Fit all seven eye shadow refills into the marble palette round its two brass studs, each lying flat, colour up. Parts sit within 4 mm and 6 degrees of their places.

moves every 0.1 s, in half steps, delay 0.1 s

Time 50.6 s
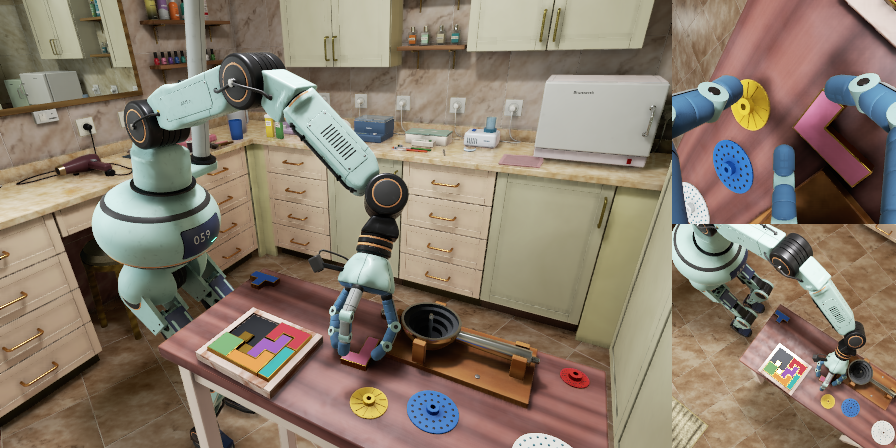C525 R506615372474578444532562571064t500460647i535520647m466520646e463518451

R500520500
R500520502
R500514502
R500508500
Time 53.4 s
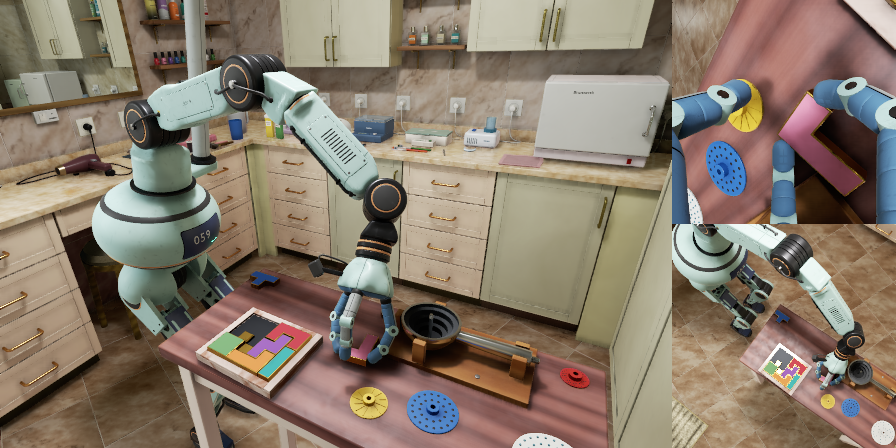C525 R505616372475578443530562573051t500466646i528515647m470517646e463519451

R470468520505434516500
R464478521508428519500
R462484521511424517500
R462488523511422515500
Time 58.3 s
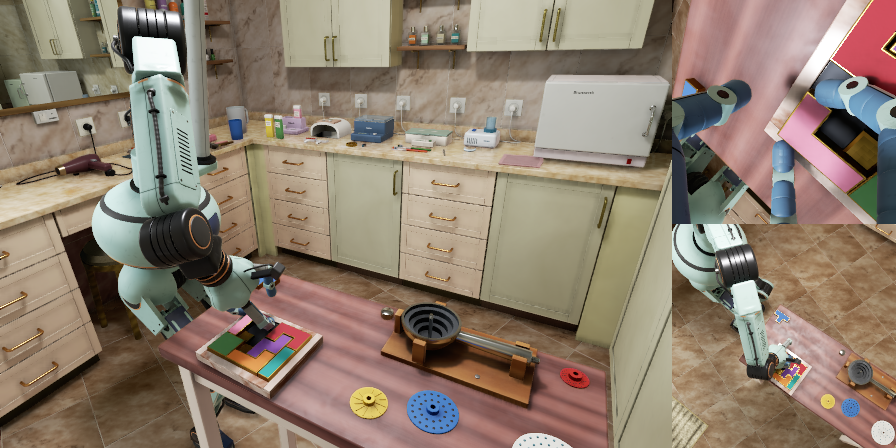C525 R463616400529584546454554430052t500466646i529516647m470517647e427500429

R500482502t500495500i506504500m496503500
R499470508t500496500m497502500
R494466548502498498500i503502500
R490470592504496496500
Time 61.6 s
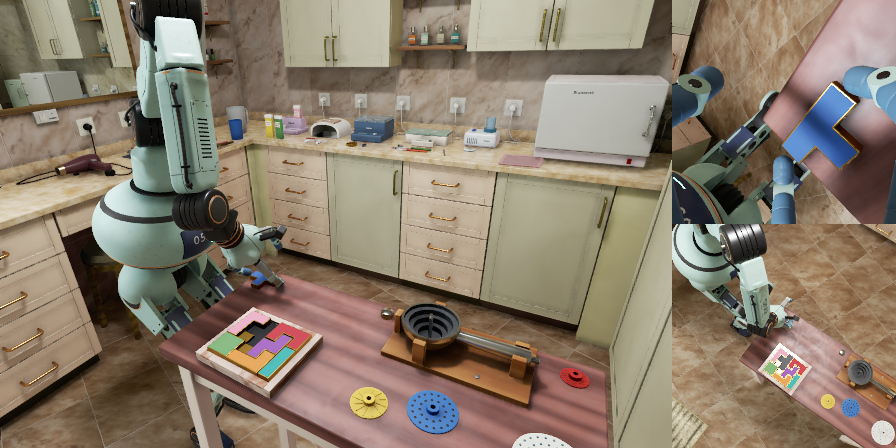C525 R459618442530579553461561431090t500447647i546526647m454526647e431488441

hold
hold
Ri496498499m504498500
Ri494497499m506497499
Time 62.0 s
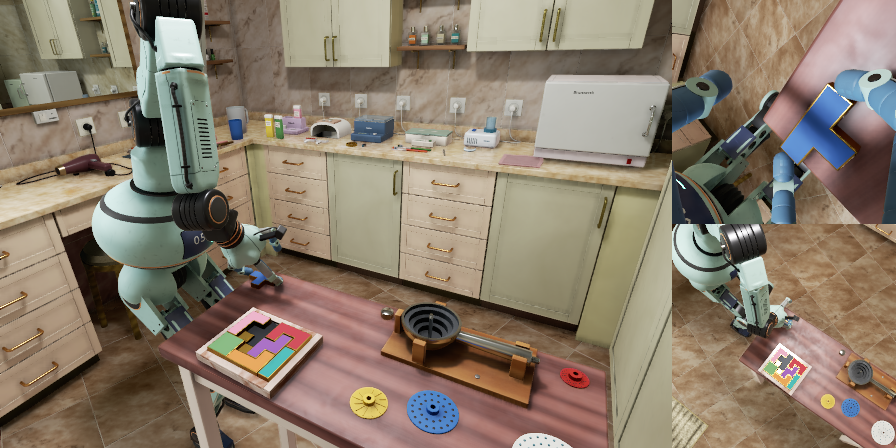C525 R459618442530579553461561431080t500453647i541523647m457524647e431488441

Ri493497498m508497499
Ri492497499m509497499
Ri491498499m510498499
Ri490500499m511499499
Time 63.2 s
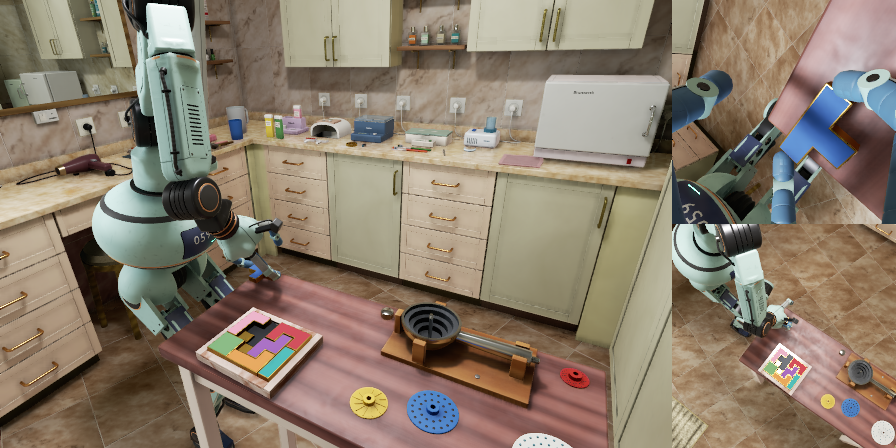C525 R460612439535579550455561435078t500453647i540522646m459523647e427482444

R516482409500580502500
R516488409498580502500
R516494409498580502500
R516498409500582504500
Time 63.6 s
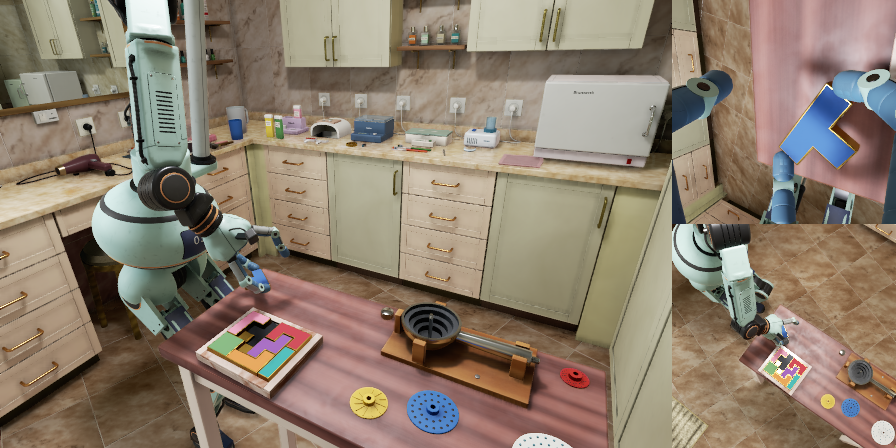C525 R464607418556580521424560473078t500453647i540522646m459523647e422479444

R516502409500582504500
R516504409500580502500
R513510417500572502500
R512516431500562502500
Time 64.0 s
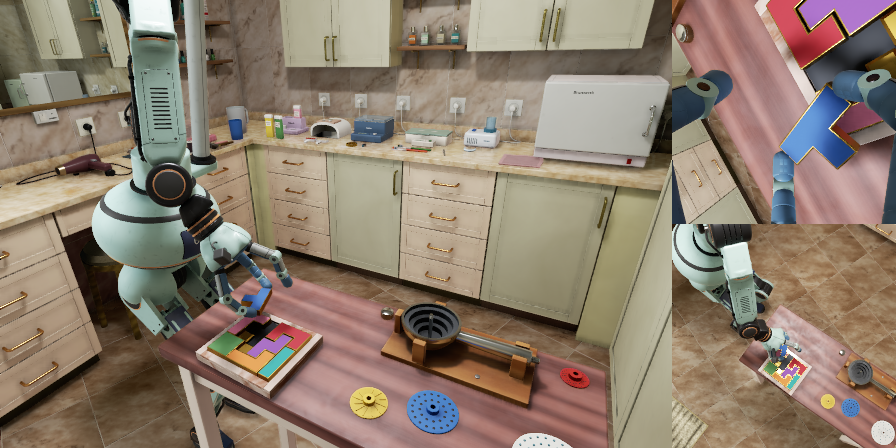C525 R467607397557581487421558522078t500453647i540522646m459523647e423478445

R510518457500540502500
R505518482498518502500
R501512492
R500504498500502500500
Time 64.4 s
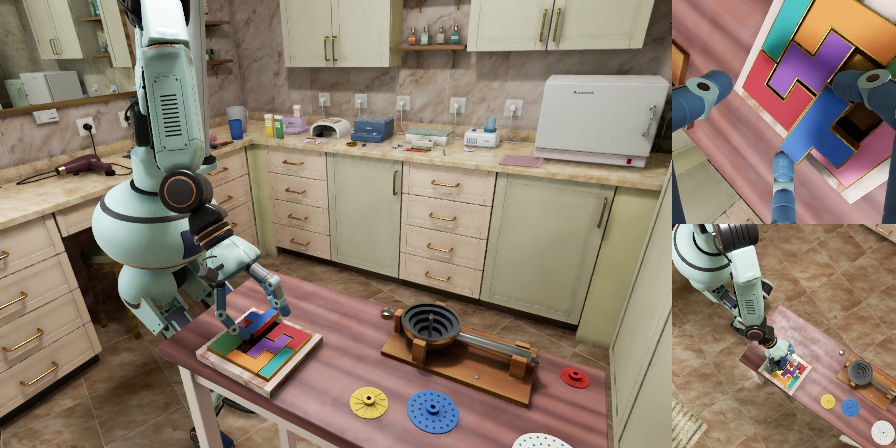C525 R469610386549582470431557545078t500453647i540522646m459523647e427481444

hold
hold
hold
hold
R502502500498500502500
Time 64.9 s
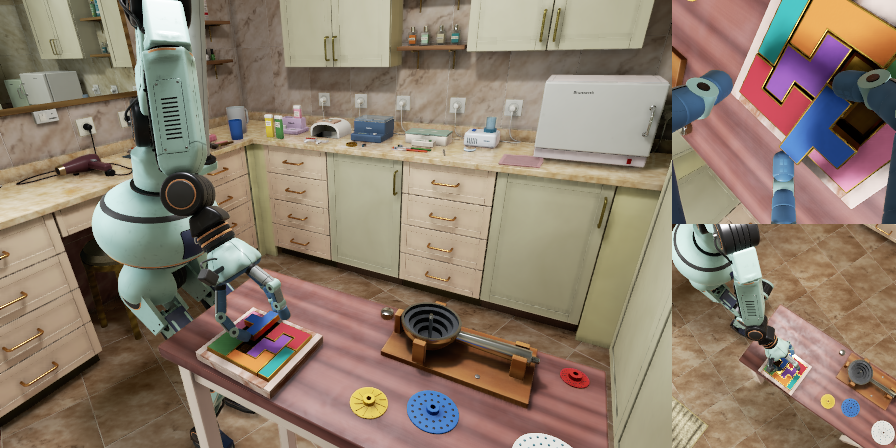C525 R469611386549582470432557546078t500453647i540522646m459523647e427482444

hold
R502504500
R500506500
R500508500
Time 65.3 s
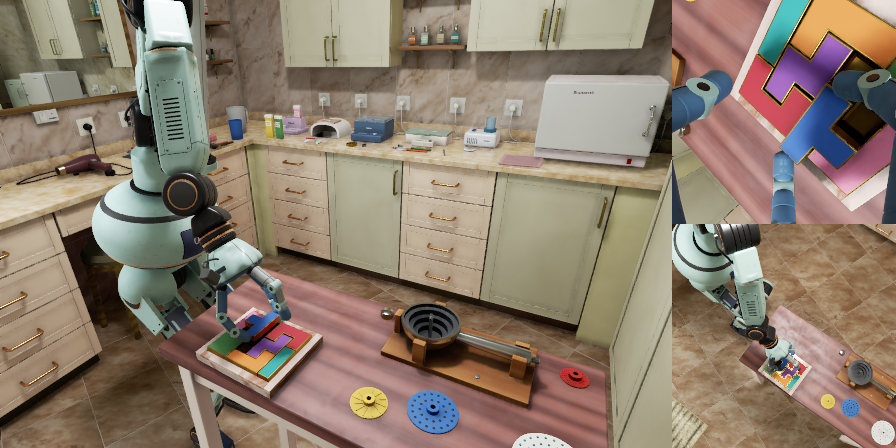C525 R469611386548582469431557545078t500453647i540522646m459523647e427482444

R500508500
R500508500
R500508500
hold
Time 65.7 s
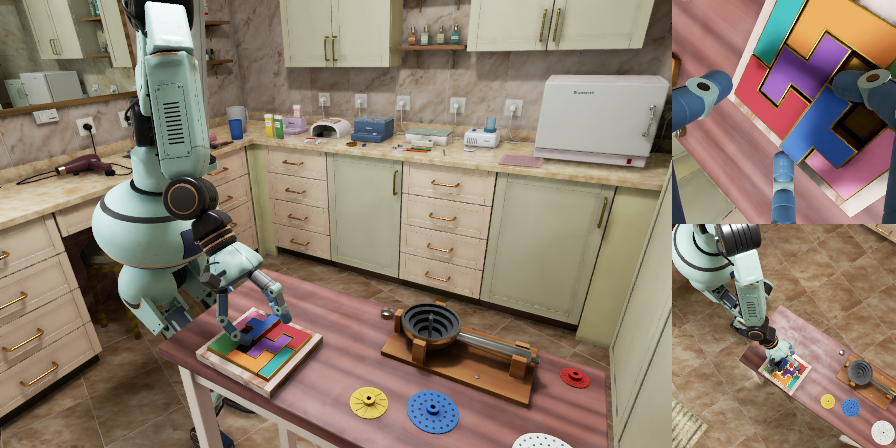C525 R469613386548582469431557545078t500453647i540522646m459523647e428483443

hold
hold
Ri499500500m501500500
Ri500500501m500500501
Rt500498500i502501500m498501500
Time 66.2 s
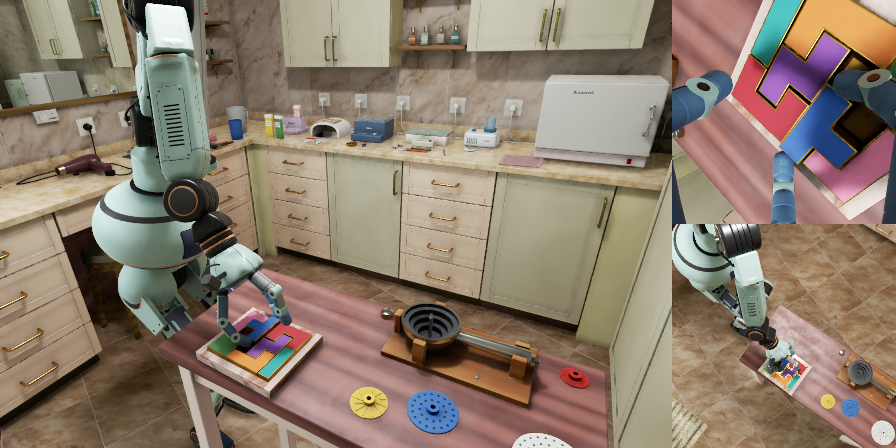C525 R469614386548582469431557545079t500453647i541523646m458524647e428484443

Rt500495500i503502500m497502500
Rt500496500
Ri503502500
hold
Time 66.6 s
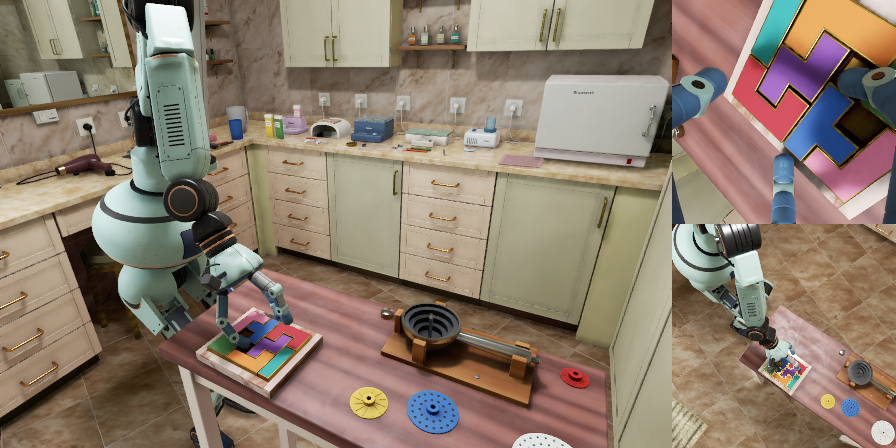C525 R469614386548582469431557545086t500449647i544525647m455525647e428484443

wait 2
R500500500i501502500
R500490500
R500474500
R500470502
hold
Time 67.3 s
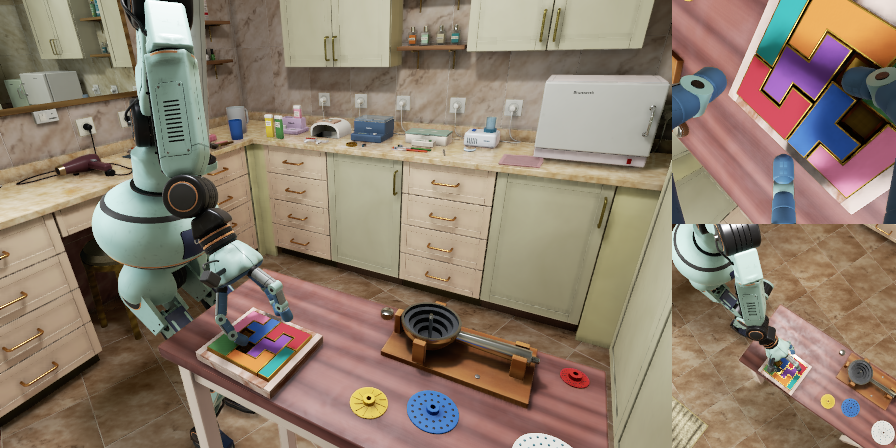C525 R469611386548582469431557545087t500449647i545526647m455526647e427482444

hold
hold
hold
R489480507t500488500i510506500m490506500
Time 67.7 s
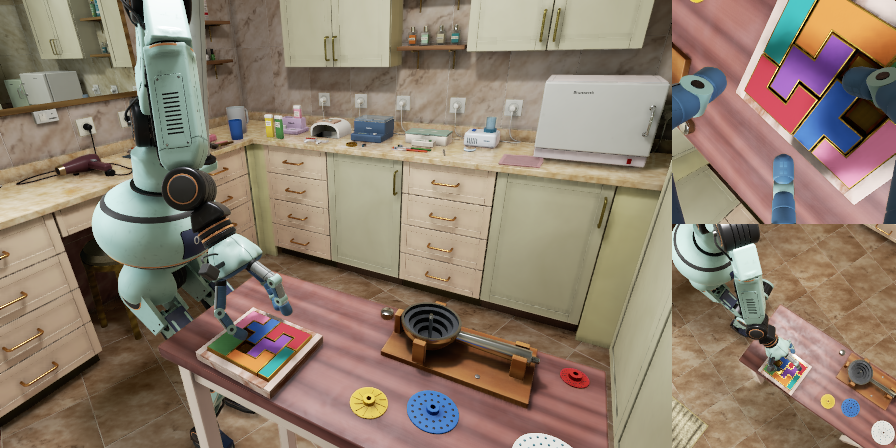C525 R469609386548582469431557545088t500449647i545526647m455526647e427480445

R477458514t500476500i521511500m480512500
R466438521t500473500i522512500m478513500
R462428525i516509499m484510499
R462430525i508505499m492505499
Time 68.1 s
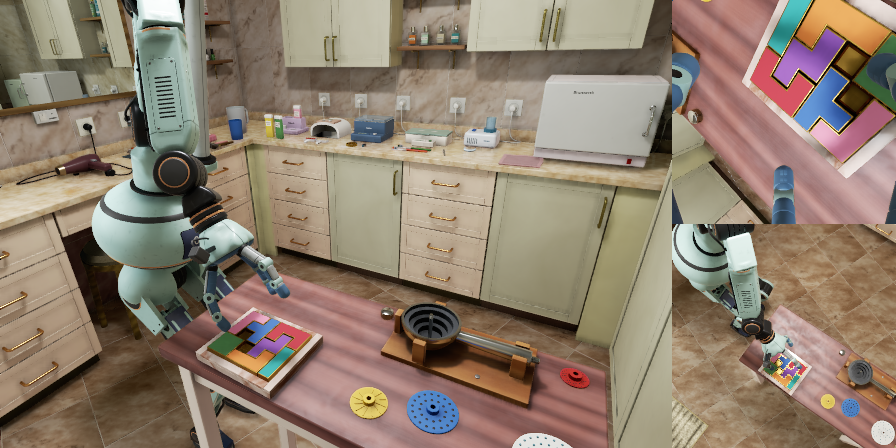C525 R465601389548582469431557545130t500426647i563536647m437536648e423474451

R464436523t500497500
R474452518t500499500
R483468511
R494486505
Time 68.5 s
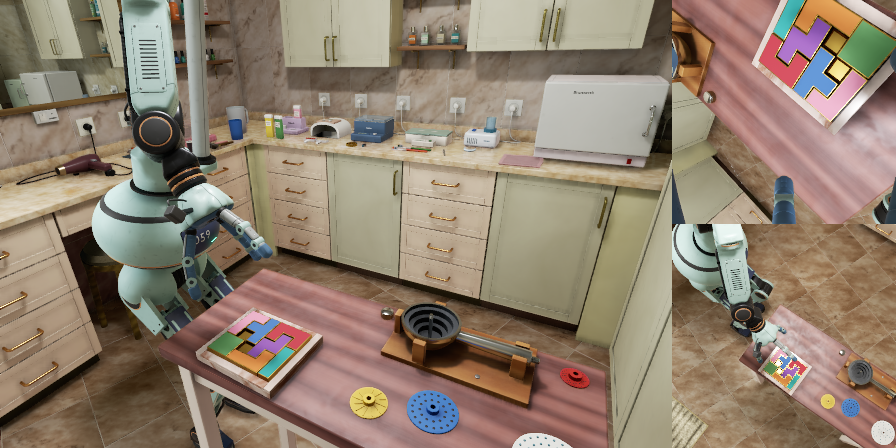C525 R458587394548582469432557545142t500417647i571541646m429541647e416464462

R498496502
R500500500
hold
hold
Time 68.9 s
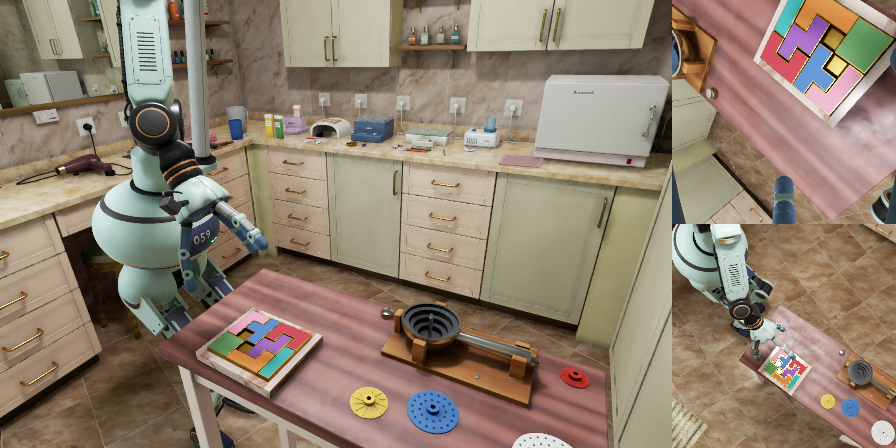C525 R457585394548582469431557545142t500418647i571541646m429541647e414463464

hold
hold
hold
hold
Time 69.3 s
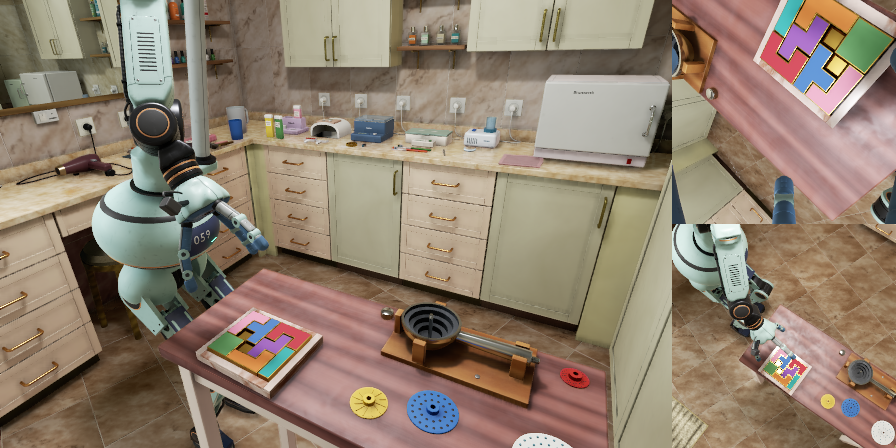C525 R457585394548582469431557545142t500418647i571541646m429541647e415463464

hold
hold
hold
hold
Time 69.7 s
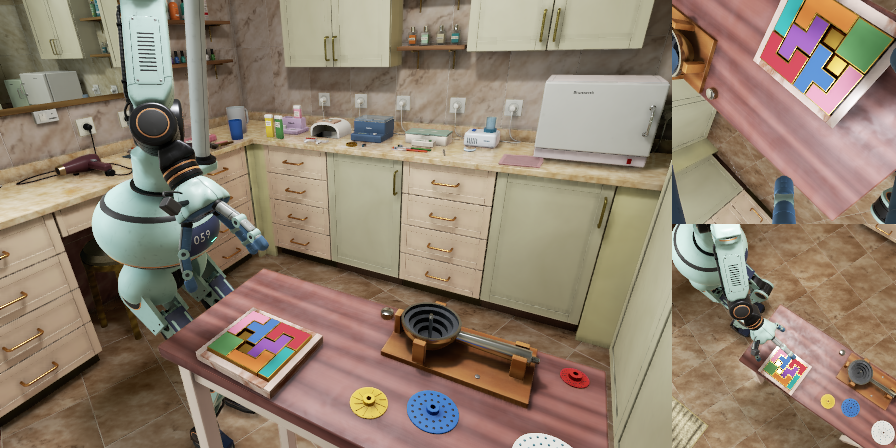C525 R457585394548582469431557545142t500418647i571541646m429541647e415463464

done
